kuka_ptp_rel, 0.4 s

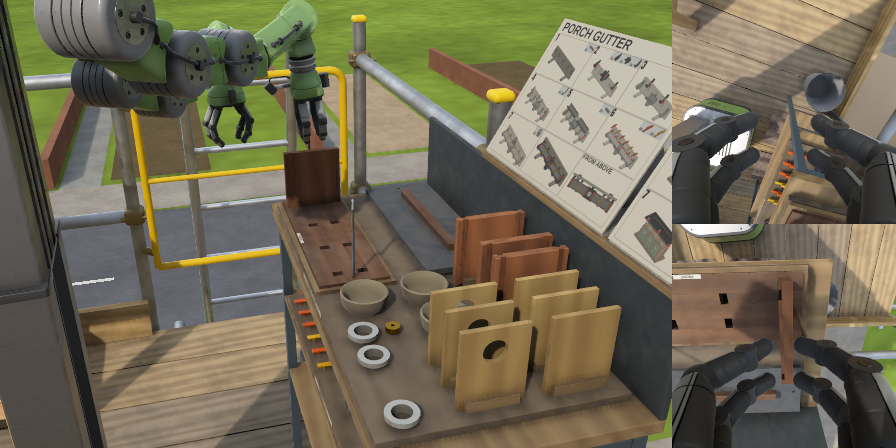R joints -52 57 12 29 137 116 106, 488 298 206, 11 1 -99, 5 100 1, 18, tips 18 -17 146, 18 17 146, -18 16 146, -18 -16 146. L joints 55 -8 63 53 128 138 -92, 331 561 133, 0 0 -100, 97 26 0, 46, tips 18 31 146, 18 -31 147, -18 -31 147, -18 31 147. Torso joints 834. Base. Camera 123 -1152 685, 25 87 -43, 96 -29 -2

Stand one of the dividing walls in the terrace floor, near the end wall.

R: PTP_REL {A1 8.15, A2 -9.41, A3 12.04, A4 3.29, A5 -5.18, A6 11.46, A7 -14.69}
R: GRIP(24.1)
R: SET_middle({middle_x 0.0, middle_y 1.2, middle_z 1.0})
R: SET_ring({ring_x 0.0, ring_y -1.2, ring_z 1.0})
L: PTP_REL {A1 -0.08, A2 0.08, A3 -0.07, A4 -0.04, A5 -0.01, A6 -0.03, A7 0.09}
